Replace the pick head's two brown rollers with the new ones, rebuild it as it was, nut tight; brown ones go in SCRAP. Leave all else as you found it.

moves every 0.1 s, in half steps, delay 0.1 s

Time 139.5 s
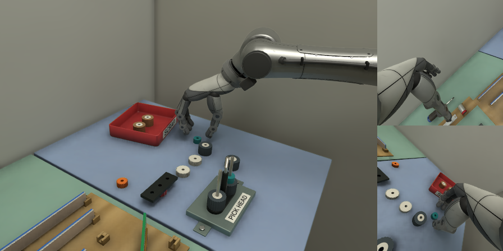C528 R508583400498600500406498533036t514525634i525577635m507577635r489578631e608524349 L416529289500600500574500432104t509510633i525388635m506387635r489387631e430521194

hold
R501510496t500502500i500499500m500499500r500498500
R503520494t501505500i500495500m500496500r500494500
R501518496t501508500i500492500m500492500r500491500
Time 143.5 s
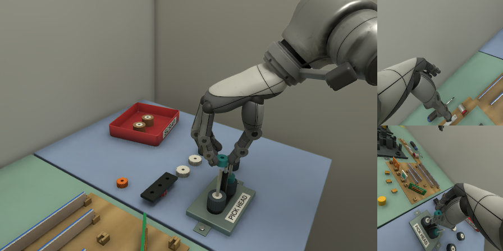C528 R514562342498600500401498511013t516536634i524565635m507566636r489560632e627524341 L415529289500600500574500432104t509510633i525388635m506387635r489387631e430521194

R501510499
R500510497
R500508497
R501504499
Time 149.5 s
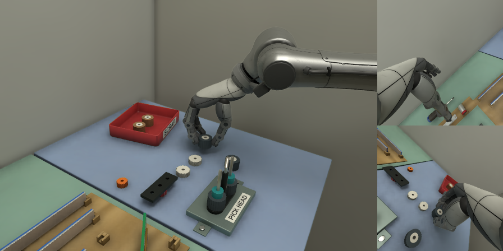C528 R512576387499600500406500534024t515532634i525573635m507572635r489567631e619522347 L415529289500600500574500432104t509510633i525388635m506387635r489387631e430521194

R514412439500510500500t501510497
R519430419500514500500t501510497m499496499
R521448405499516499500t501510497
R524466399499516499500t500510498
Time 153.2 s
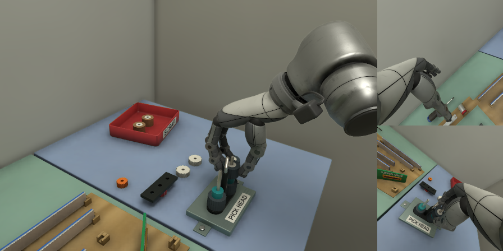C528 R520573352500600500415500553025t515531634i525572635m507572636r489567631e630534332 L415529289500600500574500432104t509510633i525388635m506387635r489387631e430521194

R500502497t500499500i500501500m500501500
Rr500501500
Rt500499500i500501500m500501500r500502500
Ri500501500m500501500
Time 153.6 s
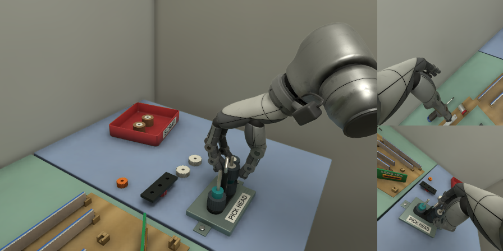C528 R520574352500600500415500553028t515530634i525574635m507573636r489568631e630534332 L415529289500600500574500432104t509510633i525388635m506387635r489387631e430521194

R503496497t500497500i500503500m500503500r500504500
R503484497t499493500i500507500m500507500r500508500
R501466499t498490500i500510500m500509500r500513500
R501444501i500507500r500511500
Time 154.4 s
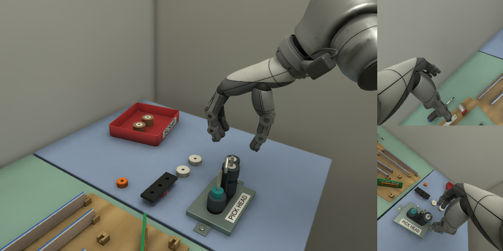C528 R522559359500600500412500547048t513519634i525583635m507583636r489583631e632523340 L415529289500600500574500432104t509510633i525388635m506387635r489387631e430521194

R520520584500478500500
R515550572501480501500
R511574549501486501500
R508578527
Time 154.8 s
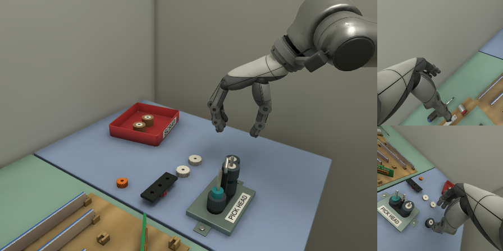C528 R525569374500600500406500534048t513519634i525583635m506583636r489583631e634517343 L415529289500600500574500432104t509510633i525388635m506387635r489387631e430521194

R505568510500498500500
R501548499
R500528497501500501500
R501512496
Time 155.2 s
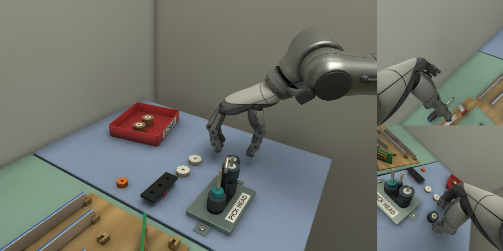C528 R525580376500600499406500533048t513519634i525583635m506583636r489583631e633522340 L415529289500600500574500432104t509510633i525388635m506387635r489387631e430521194

hold
hold
R500498497
R500502497t500503500i500498500m500497500r500498500
R500516497t501506500i500495500m500494500r500494500
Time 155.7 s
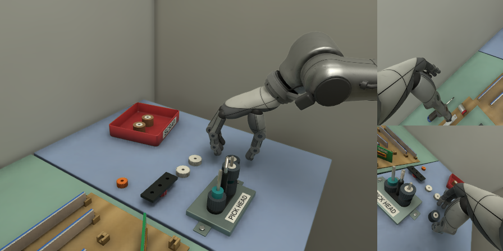C528 R525581376500600500406500533047t513519634i525583635m506583636r489583631e633523340 L415529289500600500574500432104t509510633i525388635m506387635r489387631e430521194

R500530497t501509500i500492500m500491500r500491500
R500526497t502510500i500490500m500490500r500490500
R500512497t502510500i500489500m500494500r500495500
R500502497t501504500i500495500m500494500r500494500
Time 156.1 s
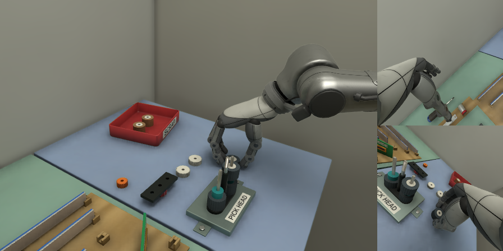C528 R525586376500600500406500533026t515529635i525572636m506572636r489573632e632525338 L415529289500600500574500432104t509510633i525388635m506387635r489387631e430521194

Rt500501499i500499499m500498499r500494500
Rt500505498i499498499m500498499
Rt501510497i499496499m500498499
Rt501512497i499494499m500497499
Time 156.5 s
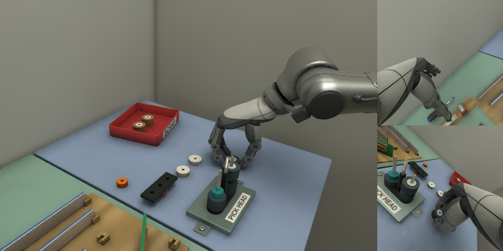C528 R525586376500600500406500533025t515530634i525572635m506571636r489567632e632525338 L415529289500600500574500432104t509510633i525388635m506387635r489387631e430521194

R500494497t501511498
R500482497t501510498m500496499r500499500
R500464497t500510497i499493498
R498434493500498500500t500510497
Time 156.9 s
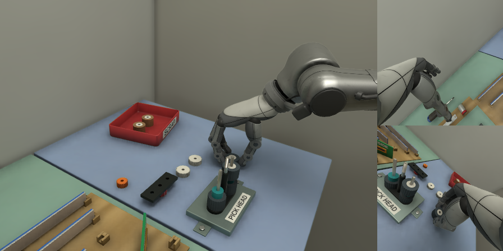C528 R525583376500600500406500533024t515531634i525572636m506571636r489566631e632524339 L415529289500600500574500432104t509510633i525388635m506387635r489387631e430521194

R497408483500496500500t500510497
R490400466500494500500t500510498
R483406448500490500500t500510498
R477422429499486499500t500510498
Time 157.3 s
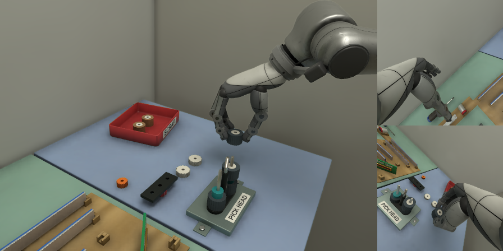C528 R523563370499600501404499529024t515530634i525571635m506571636r489566631e634515344 L416529289500600500574500432104t509510633i525388635m506387635r489387631e430521194

R472440410499484499500t500511497
R469464402499482499500t500511497
R469482402500480500500t500511497
R474504420499484501500t500510497
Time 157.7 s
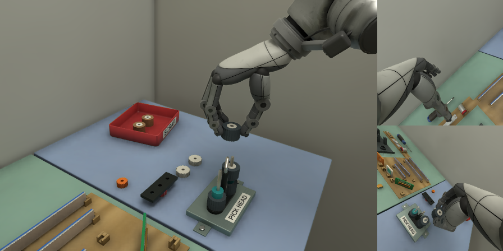C528 R517555350500600501401500516024t515531634i525571635m506571636r489566631e629516346 L415529289500600500574500432104t509510633i525388635m506387635r489387631e430521194

R481520441497488500500t500510497
R490524466t500510498
R497520486500498500500t500510498
R501512496t500510498
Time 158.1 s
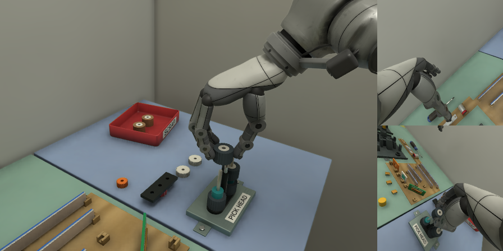C528 R514559342500600500401500511024t515530634i525571635m506571636r489566631e626521344 L415529289500600500574500432104t509510633i525388635m506387635r489387631e430521194

Rt500510497
Rt500510497
Rt500510497
R500500497t500510498
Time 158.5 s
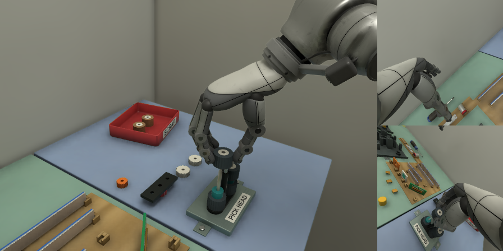C528 R514560342500600500401500511024t515530634i525571635m506571636r489566631e627521344 L415529289500600500574500432104t509510633i525388635m506387635r489387631e430521194

R500506500t500510498
R500512500t499510498
R500512497t499510497m500496498
R500510497t499510497
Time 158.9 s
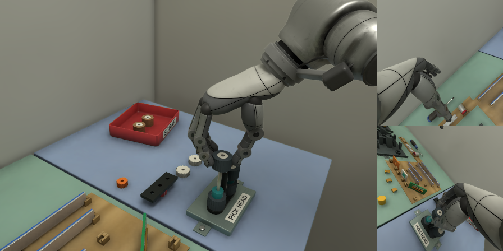C528 R514562342500600500401500511024t515530634i525571635m506570636r489566631e627522343 L415529289500600500574500432104t509510633i525388635m506387635r489387631e430521194

R501508499t499510498
R501508499t499510498
R500506497t499510498i500494499m500497499
Rt499511497
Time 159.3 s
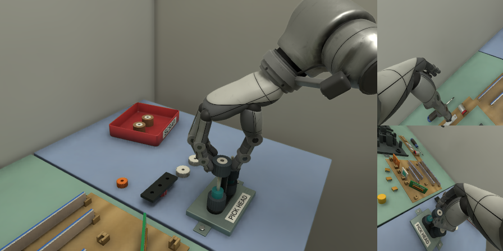C528 R514565342500600500401500511024t515530634i525571635m506570635r489566631e627523342 L415529289500600500574500432104t509510633i525388635m506387635r489387631e430521194

Rt499511497
Rt499511497
R501498499t499510498i499494498
R501506499t499510498
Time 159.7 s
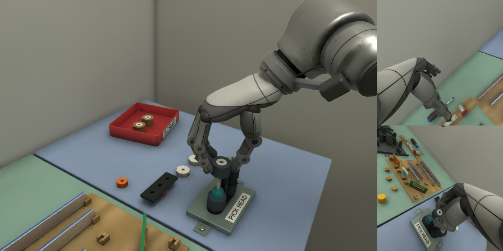C528 R514565342500600500401500511024t515531634i525571636m506571635r489566631e627523342 L415529289500600500574500432104t509510633i525388635m506387635r489387631e430521194

R500518497t499510498
R500528497t499510498
R501534499t499511497
R500528497t499511497
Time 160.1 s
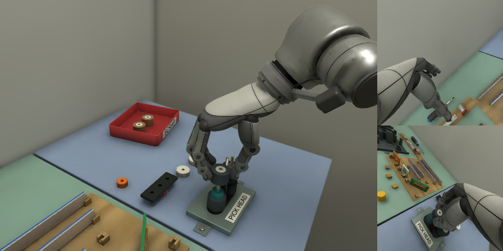C528 R514570343500600500401500511024t515530634i525571635m506570635r489566631e627526340 L415529289500600500574500432104t509510633i525388635m506387635r489387631e430521194

R500516497t499511497
R501506499t499510497
Rt499510497
R500498497t499510498
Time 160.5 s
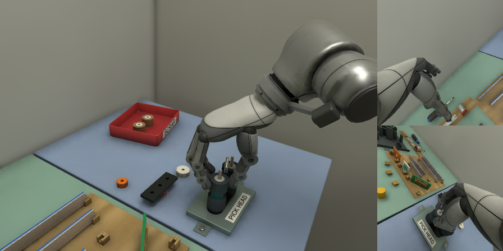C528 R514573342500600500401500511024t515530634i525571635m506571635r489566631e627527339 L415529289500600500574500432104t509510633i525388635m506387635r489387631e430521194

Rt499510498
Rt499508498i499496499m500497499
R501500499t500503499i500499500m500499500
R500502497t500500499i500501500m500501500
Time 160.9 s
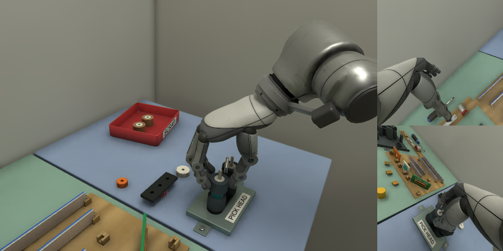C528 R514573342500600500401500511025t515530634i525571635m506571635r489566631e627527339 L415529289500600500574500432104t509510633i525388635m506387635r489387631e430521194

Rt500499500r500501500
Ri500501500m500501500r500502500
Rt500499500i500501500m500501500
R501496499t500498500i500503500m500503500r500504500
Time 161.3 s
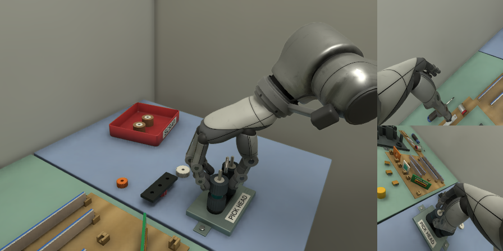C528 R514573342500600500401500511028t515528634i525573635m506572635r489567631e627528339 L415529289500600500574500432104t509510633i525388635m506387635r489387631e430521194

R501486499t499495500i500505500m500506500r500507500
R501470499t499496500i500504500r500509500
R501450499r500508500
R496438499
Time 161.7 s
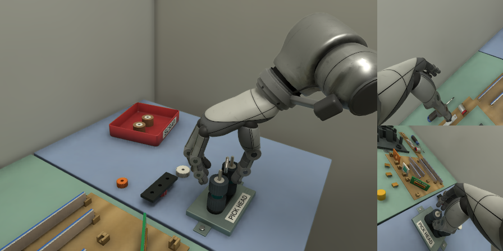C528 R514567343500600500401500511037t514524634i525577635m506578635r489576632e627525341 L415529289500600500574500432104t509510633i525388635m506387635r489387631e430521194

R479444505499502501500
R458458513499506501500
R433484522500510500500
R415502529500514500500
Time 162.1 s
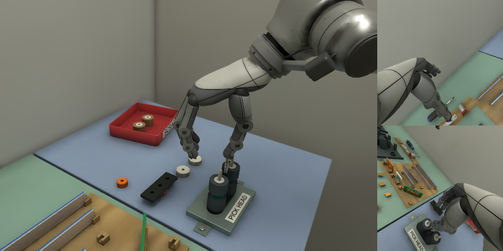C528 R505559345499600499401499515038t514524634i525577635m506578635r489578632e617524346 L416529289500600500574500432104t509510633i525388635m506387635r489387631e430521194

R408516531501514501500
R408524531501514501500
R410534528501514501500
R415544527501514501500
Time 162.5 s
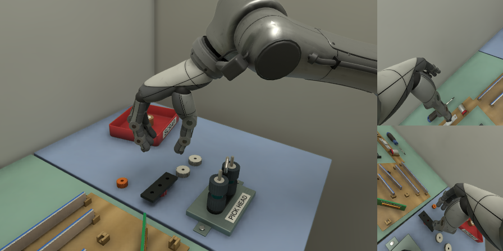C528 R485565353499600499403500525038t514524634i525577635m506578635r489578632e597530346 L415529289500600500574500432104t509510633i525388635m506387635r489387631e430521194

R426554523503512503500
R440562520503510503500
R462562514
R480556506501504501500
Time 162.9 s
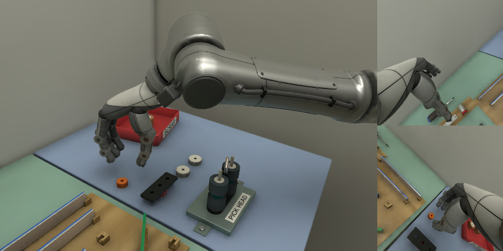C528 R472577357499600499405499532038t514524634i525577635m506578635r489578632e584535341 L415529289500600500574500432104t509510633i525388635m506387635r489387631e430521194

R493538502
R500524500
R501512499
R503504497501500501500
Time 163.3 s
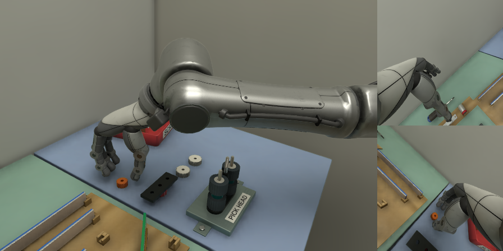C528 R471583358499600500406499533038t514524634i525577635m506578635r489578632e583537339 L415529289500600500574500432104t509510633i525388635m506387635r489387631e430521194

hold
hold
R501510499t500502500i500499500m500498500r500498500
R503520497t501505500i500495500m500494500r500494500
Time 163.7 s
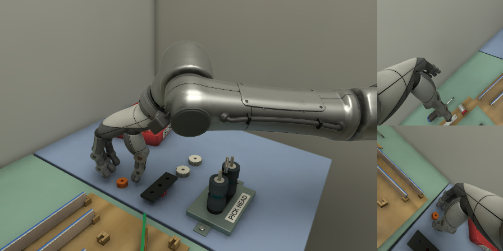C528 R471584358498600500406498533037t514524634i525577635m506578635r489578632e583538338 L415529289500600500574500432104t509510633i525388635m506387635r489387631e430521194

R503518497t501508500i500492500m500491500r500491500
R501508499t502510500i500490500m500490500r500489500
R501502499t502510500i500489500m500489500r500489500
Rt501509500i500495500m500494500r500494500
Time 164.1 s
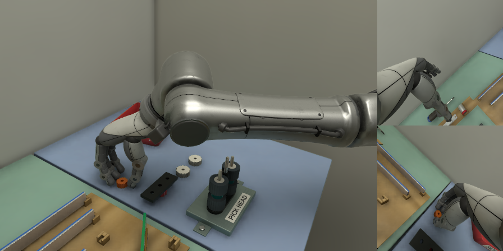C528 R471587358498600500406498533016t516534634i525567635m506566636r489566632e583539337 L415529289500600500574500432104t509510633i525388635m506387635r489387631e430521194

Rt500503500i500495500m500495500r500496500
Rt500501499i499499499m500499499r500496500
Rt500501499i499498499r500496500
hold
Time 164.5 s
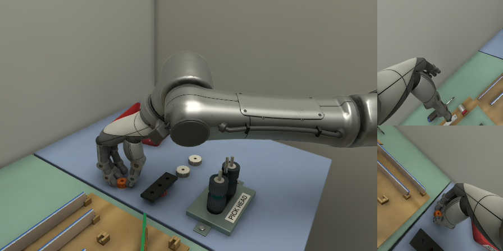C528 R471587358498600500406498533013t516535634i525564635m506564636r489560632e583539337 L415529289500600500574500432104t509510633i525388635m506387635r489387631e430521194

Rt500504499i500498500m500498499r500497500
R501496499
R501486499
R501470499
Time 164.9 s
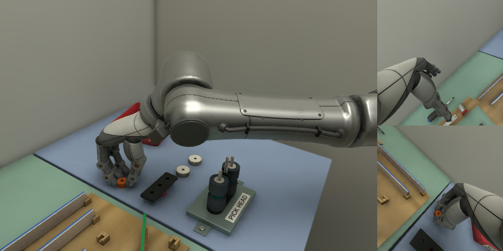C528 R471586358498600500406498533012t516535634i525564636m506564635r489558632e583539337 L415529289500600500574500432104t509510633i525388635m506387635r489387631e430521194

R508450497
R515434495
R528430493
R542434490
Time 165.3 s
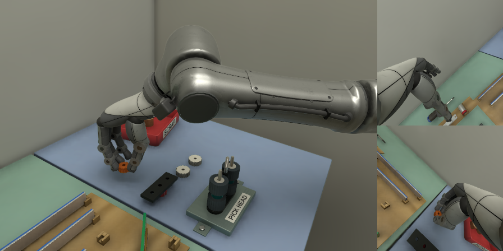C528 R474574357498600501406498533012t516535634i525564636m506564635r489557632e586535341 L415529289500600500574500432104t509510633i525388635m506387635r489387631e430521194

R556442487
R565448484499498499500
R574458482
R581462481500498500500
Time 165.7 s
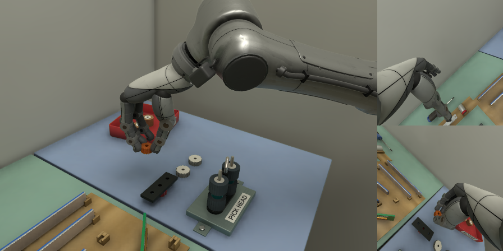C528 R487563354498600501405498532012t516535634i525564636m506564635r489557632e599532344 L415529289500600500574500432104t509510633i525388635m506387635r489387631e430521194

R586470479
R588476479499498499500
R587480480
R581484481499498499500
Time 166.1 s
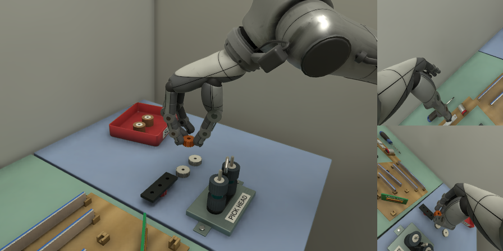C528 R505557350497600501405497531012t516535634i525564636m506564635r489557632e617528343 L415529289500600500574500432104t509510633i525388635m506387635r489387631e430521194

R569492482
R552500486
R531508491
R514512497
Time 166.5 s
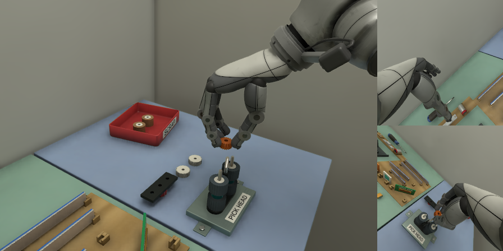C528 R517557347497600500405498530012t516535634i525564636m506564635r489557632e629525340 L416529289500600500574500432104t509510633i525388635m506387635r489387631e430521194

R504508498
hold
hold
hold
R500506497
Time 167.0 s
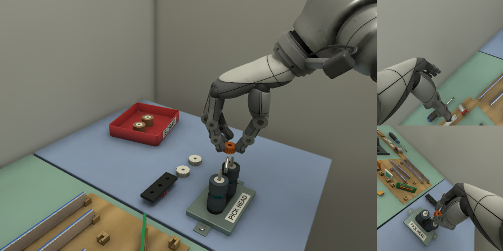C528 R517558347498600500405498531012t516535634i525564636m506564635r489557632e629525340 L415529289500600500574500432104t509510633i525388635m506387635r489387631e430521194

R499512499
R499514499
R500510497t499503499m500499500
R501508496
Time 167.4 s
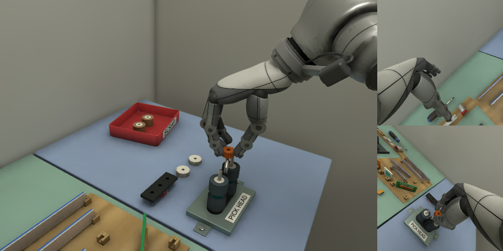C528 R517561347498600500405498531012t516535634i525564636m506564635r489557632e629526339 L415529289500600500574500432104t509510633i525388635m506387635r489387631e430521194

R503508497
R501506499
hold
hold
